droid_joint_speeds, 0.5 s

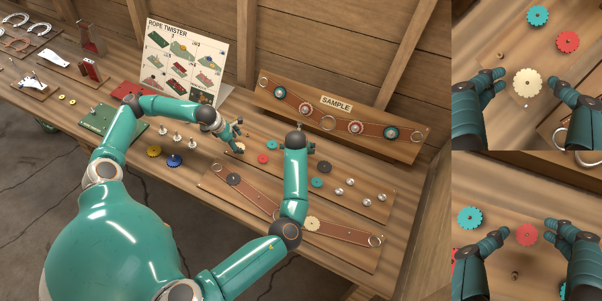R joints 110 30 -57 55 -113 69 -85, 744 21 909, 47 28 -83, 66 -74 12, 53, tips 0 -35 146, 12 35 146, -12 34 147. L joints 91 71 -49 114 -111 79 -54, 587 187 907, 48 -14 -86, -43 -90 -9, 65, tips 0 41 145, 12 -40 147, -12 -41 147. Torso joints 373. Base. Camera 72 -467 1949, 34 50 -80, 80 -60 -3

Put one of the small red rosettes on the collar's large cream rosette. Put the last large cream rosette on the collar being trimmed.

[-0.05, 0.00, -0.02, 0.01, -0.02, -0.05, 0.01, 0.58, 0.000, 0.000, 0.000, 0.000, 0.000, 0.000, 0.000, 0.000, 0.000, -0.05, -0.02, -0.02, 0.00, -0.06, -0.04, 0.01, 0.48, 0.000, 0.000, 0.000, 0.000, 0.000, 0.000, 0.000, 0.000, 0.000, 0.000, 0.000, 0.000, 0.000]
